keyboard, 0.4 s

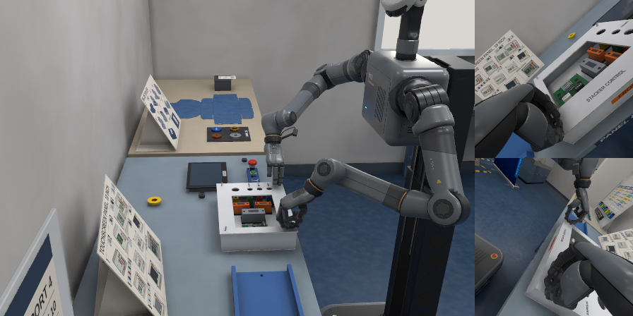R 154 835 1671, -1 100 2, 1 2 -100, 16, tips 16 31 123, 25 65 125, 6 62 123, -13 40 62. L 178 836 1360, 1 100 0, 100 -1 0, 16, tips 17 -30 123, 25 -64 124, 6 -62 124, -13 -41 63. Base. Camera 928, 0 41 91, 100 -1 0

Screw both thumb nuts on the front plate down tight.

R> r1 s1 e41 x15 thumb 1 1 0 index -1 -1 0 middle 0 -1 0 ring 0 0 -4 L> w2 e42 x15 ring 0 0 -3
